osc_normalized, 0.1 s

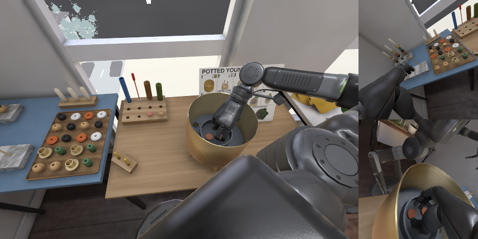R 200 -361 197, 0 2 -100, -26 97 2, 27, tips 15 25 124, 24 68 126, 6 67 125, -10 43 56, -22 42 51. L 371 402 339, 0 0 -100, -97 26 0, 96, tips 14 31 112, 21 -124 112, 4 -125 113, -13 -125 110, -29 -121 89. Base. Head -36 52. Camera 63 -45 676, 48 -36 -80, -59 -81 2

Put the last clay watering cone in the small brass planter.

[0.048, 0.015, 0.120, 0.000, -0.002, -0.056, 0.32, 0.000, 0.000, 0.000, 0.000, 0.000, 0.000, 0.000, 0.000, 0.000, 0.000, -0.002, 0.012, 0.003, -0.004, 0.012, 0.000, 0.000, 0.000, 0.000, 0.000, 0.000, -1.00, 0.000, 0.000, 0.000, 0.000, 0.000, 0.000, 0.000, 0.000, 0.000, 0.000, 0.000, 0.000, 0.000, 0.000, 0.000, 0.000, 0.000, 0.000, 0.000, 0.000]
